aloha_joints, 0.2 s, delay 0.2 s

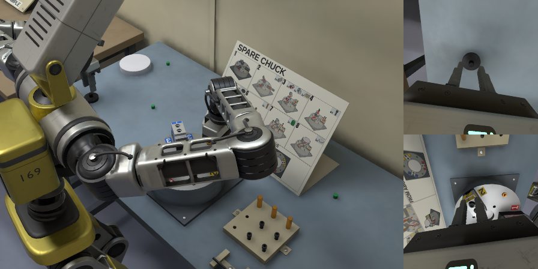R joints 107 39 -110 112 -81 77 -40, 404 -142 142, 0 0 -100, -94 -33 0, 19. L joints 100 104 -115 119 -100 78 -154, 272 455 58, 0 0 -100, 16 -99 0, 34. Torso joints 416. Base. Camera -145 -853 1032, 41 61 -68, 82 -57 -1
[1.744, 1.814, -2.012, 2.076, -1.745, 1.358, -2.687, 0.31, 1.870, 0.687, -1.927, 1.947, -1.414, 1.337, -0.704, 0.18, 0.416, 0.000, 0.000, 0.000]

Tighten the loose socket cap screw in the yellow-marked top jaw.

[1.746, 1.816, -2.006, 2.078, -1.743, 1.365, -2.687, 0.31, 1.839, 0.678, -1.885, 1.928, -1.427, 1.364, -1.650, 0.18, 0.414, 0.000, 0.000, 0.000]
